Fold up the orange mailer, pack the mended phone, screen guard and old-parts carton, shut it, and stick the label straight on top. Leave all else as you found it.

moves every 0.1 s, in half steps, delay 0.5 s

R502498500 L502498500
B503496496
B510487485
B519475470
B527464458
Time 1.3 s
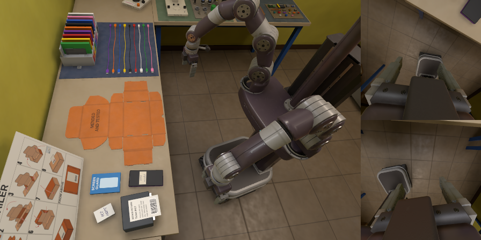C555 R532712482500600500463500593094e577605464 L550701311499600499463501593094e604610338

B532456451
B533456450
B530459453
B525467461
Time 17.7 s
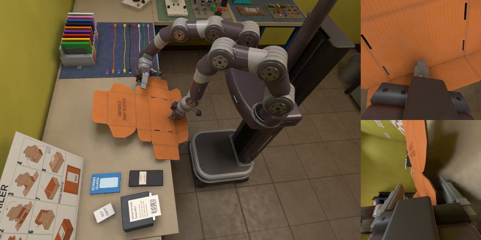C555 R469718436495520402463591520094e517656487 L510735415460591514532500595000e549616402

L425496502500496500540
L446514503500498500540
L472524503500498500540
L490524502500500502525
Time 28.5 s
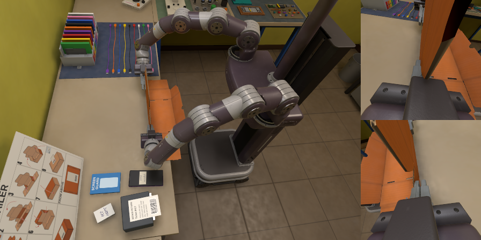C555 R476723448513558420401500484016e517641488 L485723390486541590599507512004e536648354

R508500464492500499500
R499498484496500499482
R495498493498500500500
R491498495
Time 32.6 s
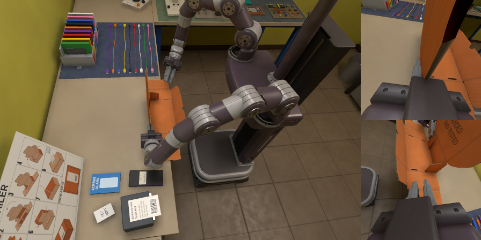C555 R506720465474550418422439488000e535624507 L485723390486541590599507513004e536648354

R496486440502500500500
R470468464
R461460472
R467464469498500500516
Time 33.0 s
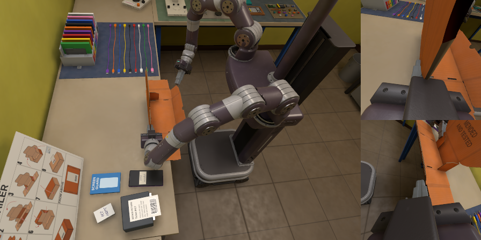C555 R520729465470548418426434488000e539633513 L485723390486541590599507513004e536648354

R488482463
R512500460500500502532
R520506450
R516504447498500500503
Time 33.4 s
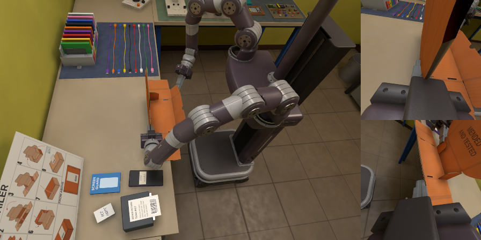C555 R516724455470549418425434488000e535627503 L485723390485541590599507513004e536648354

R513502455
R511502468500500500480
R510502484
R510504496500500500465
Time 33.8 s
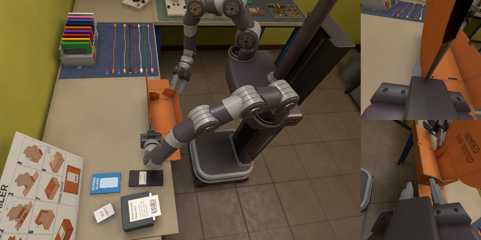C555 R516723446470549418426434488046e534626495 L485723390486541590599506512004e536648354

R508504501
R502500500
R496494499
R490488500500498502518
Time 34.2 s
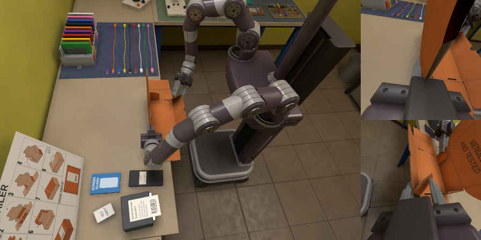C555 R518724439470549418425434488028e533627488 L485723390486541590599506512004e536648354

R484484503
R483484507500500500529
R489490522
R494496539
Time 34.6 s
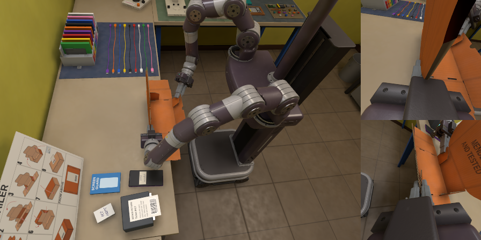C555 R518724439470549418425435488008e533628488 L485723390485541590599507513004e536648354

R495500556
R494498562500506498500
R497484543496534478500
R499468520495562458500
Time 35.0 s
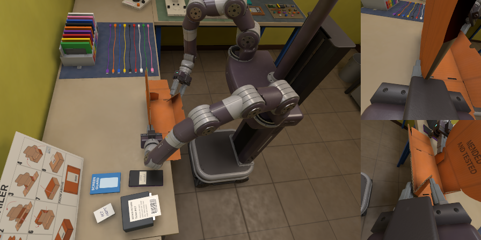C555 R515722441470549418425435488046e533625490 L485723390485541590599507513004e536648354

R501458508494574452500
R503458506495572458500
R499458504496566466500
R494462501497560472500
